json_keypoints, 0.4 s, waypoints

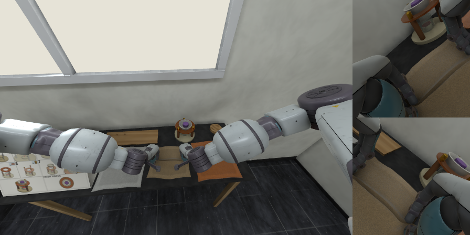R 515 -89 21, 3 0 -100, 99 13 3, 3, tips 22 50 151, 29 73 154, 6 74 153. L 526 92 21, 4 0 -100, -96 26 -3, 2, tips 22 -51 151, 30 -74 154, 6 -72 153. Base. Head -5 42. Camera 159 -7 692, 74 -6 -67, -9 -100 0
{"right": {"points": [512.3, -89.3, 140.6, 503.9, -90.6, 20.4, 527.0, -87.5, 21.0], "thumb": [22.2, 49.8, 151.1], "index": [29.3, 73.0, 153.7], "middle": [5.9, 74.0, 153.1]}, "left": {"points": [521.7, 91.8, 141.0, 515.6, 94.5, 20.7, 536.4, 88.8, 21.4], "thumb": [21.9, -51.1, 150.8], "index": [29.7, -73.8, 153.7], "middle": [5.6, -72.4, 152.5]}, "base": [0.0, 0.0, 0.000], "head": [-0.087, 0.733]}

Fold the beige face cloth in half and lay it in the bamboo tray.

{"right": {"points": [512.1, -90.1, 142.6, 504.6, -91.5, 22.4, 524.4, -88.9, 22.8], "thumb": [24.3, 67.6, 144.3], "index": [29.3, 57.9, 148.6], "middle": [6.6, 68.6, 151.2]}, "left": {"points": [520.9, 92.5, 142.6, 514.7, 95.5, 22.4, 534.0, 90.2, 23.0], "thumb": [24.0, -68.1, 144.0], "index": [29.2, -59.5, 148.9], "middle": [5.8, -67.3, 150.7]}}
